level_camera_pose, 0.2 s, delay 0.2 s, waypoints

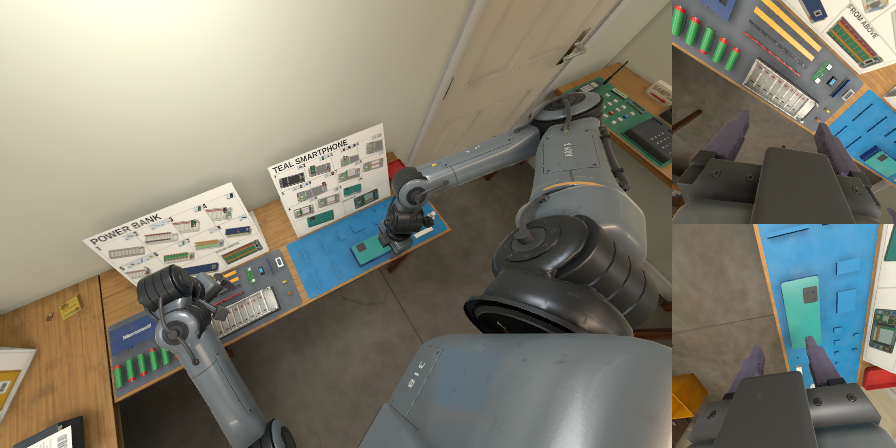R 165 741 254, 0 100 0, -45 0 89, 60. L -317 680 79, 0 100 0, 62 0 79, 94. Base. Head -52 66. Camera 901, 0 91 41, 100 0 0
R541685314500600500455500589060 L421670270500600500562500579094 B500500500 E500500

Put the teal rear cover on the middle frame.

R542684313500600500456500590060 E502500
